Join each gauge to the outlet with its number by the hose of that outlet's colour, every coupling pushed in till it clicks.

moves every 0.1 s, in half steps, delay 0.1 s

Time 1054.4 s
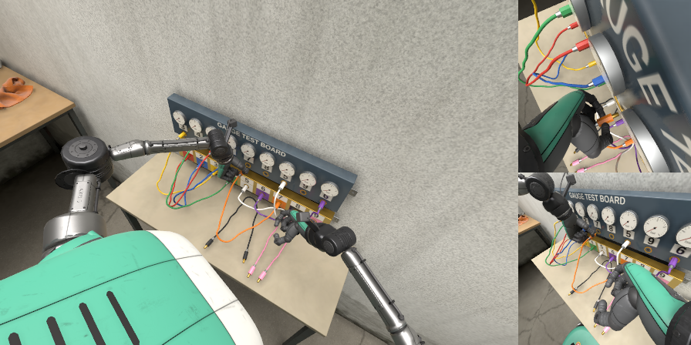C551 R526675338434575495511516598015t517526606i517568608m506543574r490540566l479539560e592648240 L501686399574567494561429464003t518465606i519441607m506455562r490456555l478458551e405627356

L505500508500500500500
L502500506
L502498506
L502498506
L502500506
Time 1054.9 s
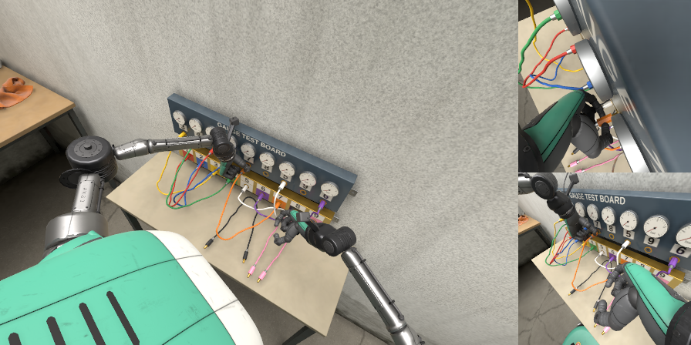C551 R526675338434575495511516598015t517526606i517568608m506543574r490540566l479539560e592648240 L502686401574567494561429464003t517465606i519441607m506455562r490456555l478458551e407627356

hold
hold
R500500500 Lt504488494i502512493
Lt504489495i502511494
hold
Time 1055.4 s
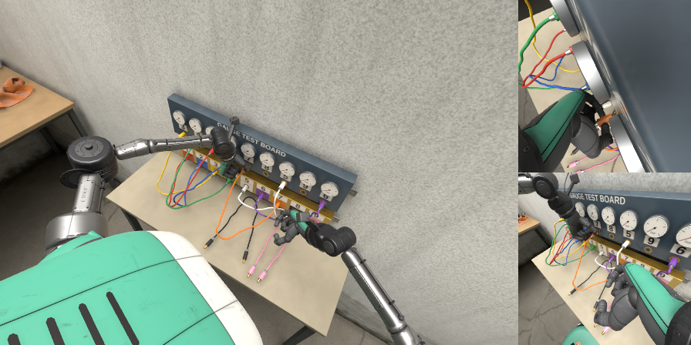C551 R526675337434575495511516598015t517526606i517568608m506543574r490540566l479539560e592648240 L502686401574567494561429464003t518465606i519441607m506455562r490456555l478458551e407628356

Lt503487493i502513492
Lt503484492i502515490
Lt504482490i504517489
Lt504479488i504520487
L502498502t504477486i504522484
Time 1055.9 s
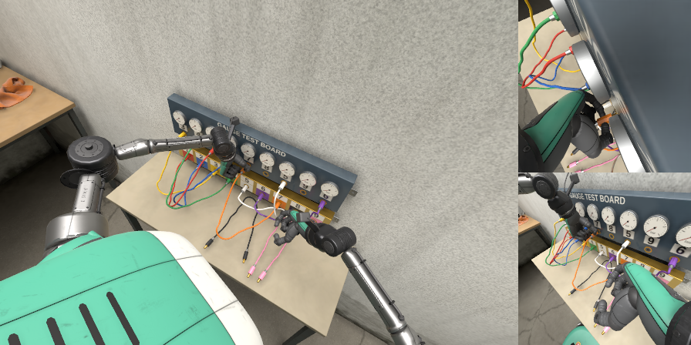C551 R526675337434575495511516598015t517526606i517568608m506543574r490540566l479539560e592648240 L502687401574567494561429464002t518465605i519441607m506455562r490456555l478458551e407628356

L502500504
L502500506t505477486
Li505521485
hold
hold
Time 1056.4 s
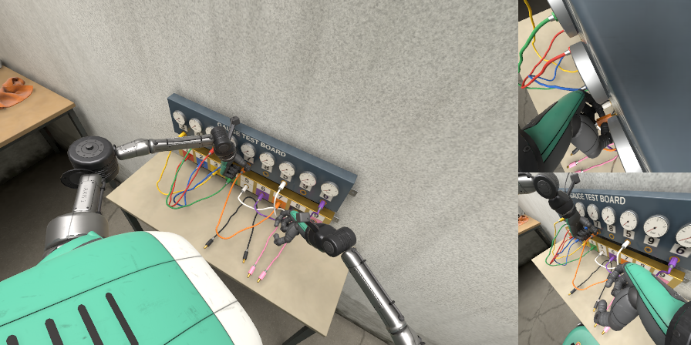C551 R526675337434575495511516598015t517526606i517568608m506543574r490540566l479539560e592648240 L503687401574567494561429464002t517465605i518441607m506455562r490456555l478458551e408628356

hold
hold
L505498508t506471480i507526479m500500501
L507498511t506470478i507527477
L509498513t507469477i508528476
L509496513
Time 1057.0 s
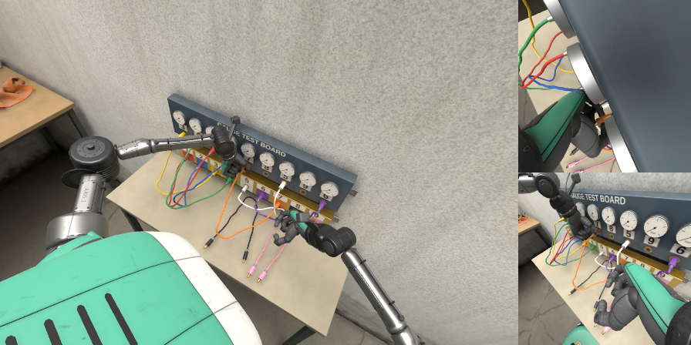C551 R526675337434575495511516598015t517526606i517568608m506543574r490540566l479539560e592648240 L504686402574567494561429464000t517463605i518440607m506455563r490456555l478458551e409628357

L509496515
L511496517t507472479
L512494521
L514494523
L516494525t507472478i508531477e516492503
